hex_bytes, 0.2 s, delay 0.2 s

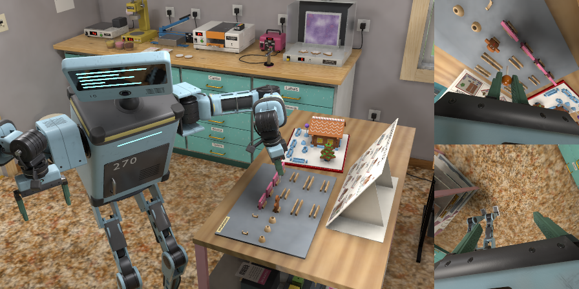R -524 751 1008, 0 100 0, -83 0 -56, 110. L 190 860 1337, 23 97 3, -12 0 99, 20. Base. Camera 1012, -2 49 87, 100 4 0

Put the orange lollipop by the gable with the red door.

8008008008008008000006D2A19843800800800FF4800800800
